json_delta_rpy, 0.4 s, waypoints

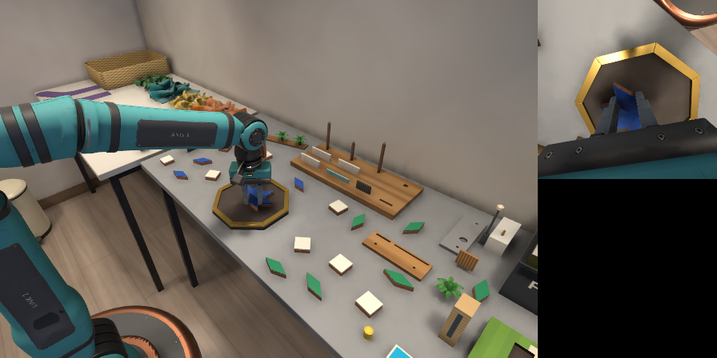R 560 171 53, 0 0 -100, -92 40 0, 28. Base. Camera 387 -508 637, 25 77 -59, 94 -35 -5

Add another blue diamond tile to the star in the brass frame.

{"arm": {"position": {"x": 1.2, "y": 1.1, "z": -11.0}, "grip": 0.23}, "base": {"forward": 0.4, "left": -0.5, "turn_left": 0.0}}
